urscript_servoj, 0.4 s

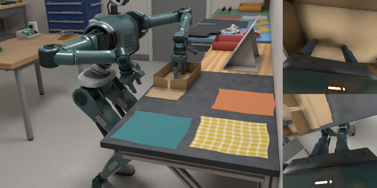R joints 89 106 -97 142 -71 64 -141, 251 -263 826, 8 52 -85, -14 -84 -53, 44. L joints 100 26 -107 113 94 -75 74, 380 58 795, 1 0 -100, -19 -98 0, 85. Torso joints 256. Base. Camera 809 -1572 1358, -35 86 -37, 93 36 -4
servoj([1.5611, 1.8548, -1.6949, 2.4844, -1.2455, 1.1101, -2.4675]) # right
rq_move(152) # right
servoj([1.7524, 0.4494, -1.8618, 1.9679, 1.6362, -1.3119, 1.2966]) # left
rq_move(58) # left
set_torso([0.256])
set_base([0.000, 0.000, 0.0000])

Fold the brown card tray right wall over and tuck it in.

servoj([1.5577, 1.8440, -1.6959, 2.4694, -1.2372, 1.1268, -2.5020]) # right
servoj([1.7567, 0.4536, -1.8768, 2.0255, 1.6277, -1.2982, 1.3435]) # left
